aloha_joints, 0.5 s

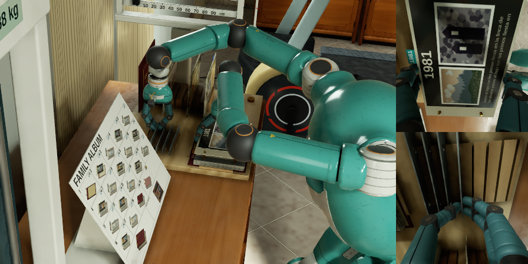R joints 102 79 -74 89 98 -87 51, 553 -340 44, -1 0 -100, 96 -30 -1, 0, tips 0 -9 146, 12 8 147, -12 8 148. L joints 117 2 -64 76 85 -96 80, 360 -223 58, -1 -5 -100, -96 30 -1, 126, tips 0 82 141, 12 -81 142, -12 -81 142. Torso joints 393. Base. Camera 691 1389 1104, -13 -84 -53, -99 12 5
[2.051, 0.037, -1.125, 1.321, 1.479, -1.681, 1.400, 1.00, 0.000, 0.082, 0.141, 0.012, -0.081, 0.142, -0.012, -0.081, 0.142, 1.783, 1.383, -1.287, 1.559, 1.704, -1.517, 0.887, 0.00, 0.000, -0.009, 0.146, 0.012, 0.008, 0.147, -0.012, 0.008, 0.148, 0.393, 0.000, 0.000, 0.000]

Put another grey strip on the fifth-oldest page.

[2.043, 0.037, -1.130, 1.328, 1.475, -1.677, 1.403, 1.00, 0.000, 0.064, 0.148, 0.012, -0.068, 0.147, -0.012, -0.064, 0.149, 1.783, 1.383, -1.287, 1.560, 1.704, -1.516, 0.888, 0.00, 0.000, 0.014, 0.132, 0.012, -0.009, 0.138, -0.012, -0.012, 0.137, 0.393, 0.000, 0.000, 0.000]
